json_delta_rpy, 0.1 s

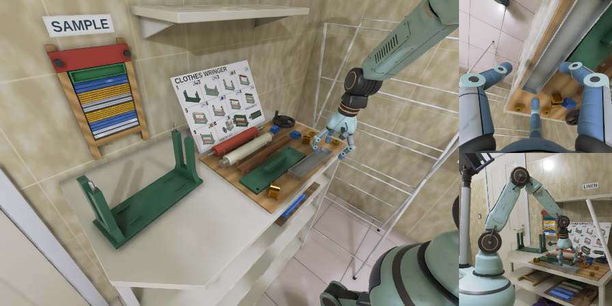R 355 -218 76, 10 0 -100, 99 -2 10, 86, tips 0 -51 147, 44 25 147, -44 25 147. Base. Camera 138 494 524, 57 -56 -60, -68 -73 3

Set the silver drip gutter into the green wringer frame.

{"base": {"forward": 10.5, "left": 12.4, "turn_left": 0.0}}
